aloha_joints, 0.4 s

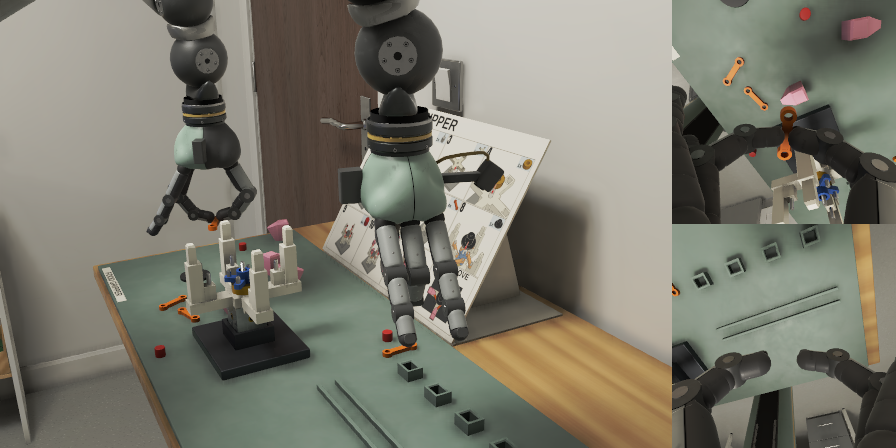R joints 123 47 -127 111 -71 16 -106, 502 -287 181, 1 0 -100, -26 -97 0, 20, tips 0 -20 129, 23 101 131, 0 18 130, -23 102 129. L joints 112 32 -114 122 -71 9 -31, 435 137 147, 1 1 -100, 87 -49 0, 2, tips 0 13 129, 23 -85 142, 0 -7 131, -23 -85 143. Torso joints 780. Base. Camera 172 -856 479, 40 86 -32, 90 -43 -4
[1.953, 0.560, -1.994, 2.138, -1.231, 0.151, -0.547, 0.02, 0.000, 0.013, 0.129, 0.023, -0.085, 0.142, 0.000, -0.007, 0.131, -0.023, -0.085, 0.143, 2.148, 0.825, -2.217, 1.934, -1.245, 0.274, -1.849, 0.16, 0.000, -0.020, 0.129, 0.023, 0.101, 0.131, 0.000, 0.018, 0.130, -0.023, 0.102, 0.129, 0.780, 0.000, 0.000, 0.000]

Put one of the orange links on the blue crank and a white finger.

[2.044, 0.350, -1.922, 2.078, -1.211, 0.299, -0.365, 0.00, 0.000, 0.007, 0.126, 0.023, -0.081, 0.144, 0.000, 0.001, 0.126, -0.023, -0.089, 0.139, 2.147, 0.824, -2.217, 1.933, -1.245, 0.274, -1.849, 0.15, 0.000, -0.019, 0.129, 0.023, 0.103, 0.129, 0.000, 0.017, 0.130, -0.023, 0.102, 0.130, 0.780, 0.000, 0.000, 0.000]
